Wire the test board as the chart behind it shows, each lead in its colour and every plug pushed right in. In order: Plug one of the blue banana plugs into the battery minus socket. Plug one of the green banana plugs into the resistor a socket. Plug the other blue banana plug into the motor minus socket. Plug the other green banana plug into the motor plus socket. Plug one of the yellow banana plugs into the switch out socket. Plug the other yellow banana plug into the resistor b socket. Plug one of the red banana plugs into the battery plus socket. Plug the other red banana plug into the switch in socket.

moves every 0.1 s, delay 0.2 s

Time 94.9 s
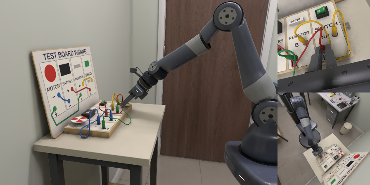C515 R482577486432572516523499597010e580482445

R500499500
hold
hold
R500500500500500500540
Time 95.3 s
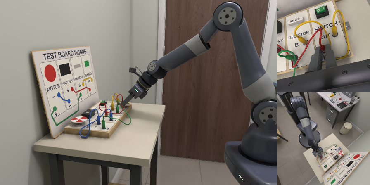C515 R482577486434573516523500597010e580482445

R500501500500500500540
R501501500500500500540
R502499499500500500540
R505493499500500500540
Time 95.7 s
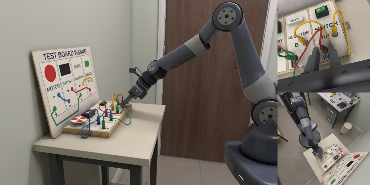C515 R482577486434573516523500597026e580483445

R510488498500500500540
R518480496500500500540
R526473492500500500532
R535467486
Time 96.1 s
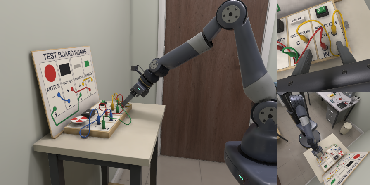C515 R485574485434573516523500597062e583481444

R540464479500500499500
R542465472
R541469467
R536476467499500499500
